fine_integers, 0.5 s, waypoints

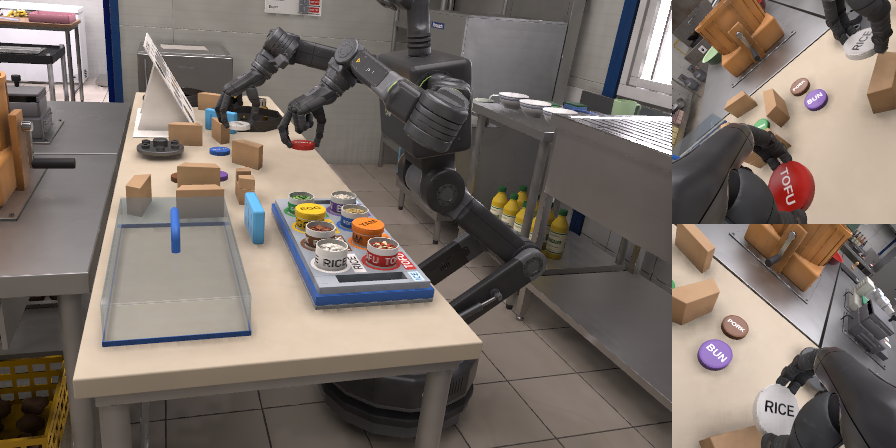R 540 15 117, 0 0 -100, 100 4 0, 50, tips 14 14 124, 24 79 125, 6 78 125, -10 43 56, -22 42 51. L 415 210 119, 0 0 -100, -100 0 0, 50, tips 14 -14 124, 24 -78 125, 5 -79 125, -10 -43 56, -22 -42 51. Base. Camera 723 1527 457, -27 -89 -37, -96 26 8
54046,1469,11671,21686,22672,2,4959,1433,1383,12432,2389,7858,12540,613,7827,12501,-1024,4278,5609,-2192,4173,5109,41515,20979,11891,22158,-22251,54,4953,1437,-1360,12427,2381,-7772,12531,533,-7854,12523,-989,-4273,5567,-2185,-4176,5103,0,0,0

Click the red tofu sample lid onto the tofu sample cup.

53947,1481,11696,21670,22723,-56,3506,1819,5389,11201,2162,5724,12049,585,5895,11963,-1060,4234,5572,-2153,4169,5102,41451,20972,11817,22151,-22244,67,3507,1755,-5460,11229,2182,-5741,12122,523,-5785,11916,-1000,-4296,5534,-2075,-3996,5253,443,5260,388
